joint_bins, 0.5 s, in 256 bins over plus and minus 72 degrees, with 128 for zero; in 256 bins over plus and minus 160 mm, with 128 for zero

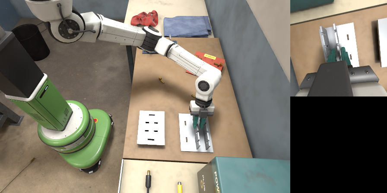R joints -45 58 87 75 -78 -71 55, 859 -85 76, 5 -39 -92, -99 -13 0, 20. Torso joints 563. Base. Camera 699 -463 823, -13 55 -83, 98 18 -3

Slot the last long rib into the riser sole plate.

100 133 130 163 137 123 82 54 128 128 128 128
